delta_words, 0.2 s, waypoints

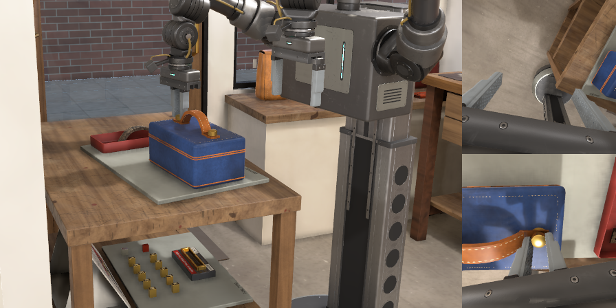R -126 437 1738, 0 100 0, -70 0 71, 21. L 140 295 1354, 0 100 0, -59 0 81, 110. Base. Camera 586, 1 30 95, 100 -2 0

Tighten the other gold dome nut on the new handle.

R right 0 tipaway 0 open 7 L left 1 up 1 B500500500
